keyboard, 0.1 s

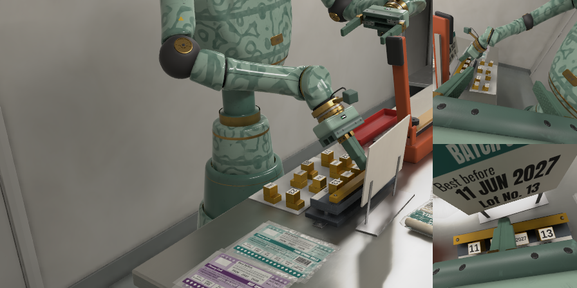R 272 530 1115, 46 77 -44, -68 0 -73, 0. L 354 329 1462, -73 25 -63, -66 -7 74, 110. Base. Camera 617, -3 38 92, 100 8 0

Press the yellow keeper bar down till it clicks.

R> f3
